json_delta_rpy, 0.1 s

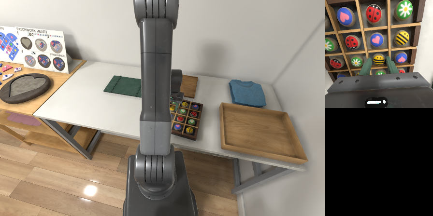R 444 -120 861, 0 0 -100, 41 91 0, 42. Base. Camera -92 -8 1512, 63 -6 -77, -10 -100 0

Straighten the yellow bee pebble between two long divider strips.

{"arm": {"position": {"x": 0.0, "y": -0.1, "z": 4.1}}}
